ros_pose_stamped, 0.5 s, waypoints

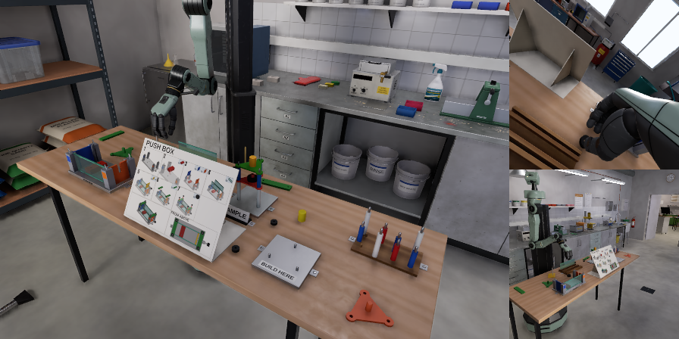R 279 323 176, 3 2 -100, 75 67 3, 17, tips 19 38 149, 31 74 150, 8 74 150, -13 48 80. Base. Camera 260 1666 734, -24 -84 -49, -96 26 2
pose: {position: {x: 0.2795, y: 0.3226, z: 0.1757}, orientation: {x: 0.409, y: 0.912, z: 0.013, w: 0.009}}
gripper: {position: 0.0174}
thumb: {thumb_x: 0.0190, thumb_y: 0.0380, thumb_z: 0.1486}
index: {index_x: 0.0308, index_y: 0.0745, index_z: 0.1498}
middle: {middle_x: 0.0085, middle_y: 0.0744, middle_z: 0.1501}
ring: {ring_x: -0.0134, ring_y: 0.0484, ring_z: 0.0798}
base: {forward: 0.0000, left: 0.0000, turn_left: 0.000}

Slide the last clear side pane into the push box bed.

pose: {position: {x: 0.1787, y: 0.3165, z: 0.1650}, orientation: {x: 0.406, y: 0.914, z: 0.006, w: 0.002}}
gripper: {position: 0.0177}
thumb: {thumb_x: 0.0191, thumb_y: 0.0377, thumb_z: 0.1486}
index: {index_x: 0.0308, index_y: 0.0744, index_z: 0.1498}
middle: {middle_x: 0.0084, middle_y: 0.0745, middle_z: 0.1501}
ring: {ring_x: -0.0133, ring_y: 0.0484, ring_z: 0.0799}
